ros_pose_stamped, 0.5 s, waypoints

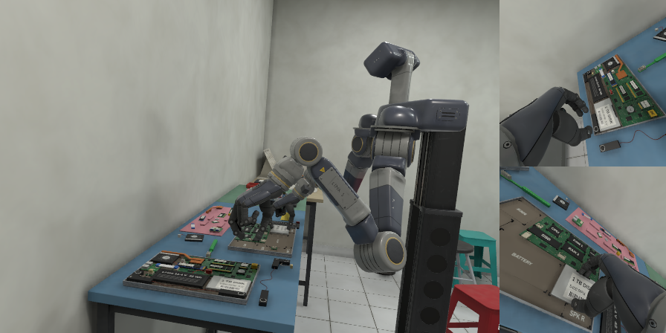R 397 -98 31, 1 1 -100, 100 -4 1, 51, tips 13 15 124, 24 80 125, 7 83 125, -10 43 57, -22 42 51. L 433 430 155, 0 0 -100, -98 -20 0, 26, tips 15 -26 124, 23 -67 125, 7 -67 125, -10 -40 66, -22 -39 59. Base. Camera 311 1209 404, 17 -98 -11, -98 -18 7
right_pose: {position: {x: 0.3967, y: -0.0982, z: 0.0312}, orientation: {x: -0.723, y: -0.691, z: -0.008, w: 0.001}}
right_gripper: {position: 0.0515}
right_thumb: {thumb_x: 0.0135, thumb_y: 0.0151, thumb_z: 0.1244}
right_index: {index_x: 0.0238, index_y: 0.0799, index_z: 0.1253}
right_middle: {middle_x: 0.0065, middle_y: 0.0832, middle_z: 0.1253}
right_ring: {ring_x: -0.0100, ring_y: 0.0429, ring_z: 0.0568}
right_little: {little_x: -0.0221, little_y: 0.0420, little_z: 0.0514}
left_pose: {position: {x: 0.4326, y: 0.4295, z: 0.1548}, orientation: {x: 0.775, y: -0.632, z: 0.000, w: 0.001}}
left_gripper: {position: 0.0258}
left_thumb: {thumb_x: 0.0149, thumb_y: -0.0262, thumb_z: 0.1244}
left_index: {index_x: 0.0234, index_y: -0.0670, index_z: 0.1252}
left_middle: {middle_x: 0.0068, middle_y: -0.0671, middle_z: 0.1254}
left_ring: {ring_x: -0.0099, ring_y: -0.0399, ring_z: 0.0659}
left_little: {little_x: -0.0216, little_y: -0.0388, little_z: 0.0595}
base: {forward: 0.0000, left: 0.0000, turn_left: 0.000}

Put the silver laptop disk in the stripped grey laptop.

right_pose: {position: {x: 0.3970, y: -0.0986, z: 0.0309}, orientation: {x: -0.723, y: -0.691, z: -0.007, w: 0.001}}
right_gripper: {position: 0.0607}
right_thumb: {thumb_x: 0.0148, thumb_y: 0.0088, thumb_z: 0.1244}
right_index: {index_x: 0.0237, index_y: 0.0840, index_z: 0.1253}
right_middle: {middle_x: 0.0065, middle_y: 0.0842, middle_z: 0.1253}
right_ring: {ring_x: -0.0099, ring_y: 0.0406, ring_z: 0.0651}
right_little: {little_x: -0.0212, little_y: 0.0397, little_z: 0.0566}
left_pose: {position: {x: 0.4325, y: 0.4294, z: 0.1549}, orientation: {x: 0.775, y: -0.632, z: -0.001, w: 0.000}}
left_thumb: {thumb_x: 0.0151, thumb_y: -0.0263, thumb_z: 0.1244}
left_index: {index_x: 0.0234, index_y: -0.0671, index_z: 0.1252}
left_middle: {middle_x: 0.0068, middle_y: -0.0672, middle_z: 0.1253}
left_little: {little_x: -0.0209, little_y: -0.0395, little_z: 0.0596}
base: {forward: 0.0000, left: 0.0002, turn_left: 0.000}
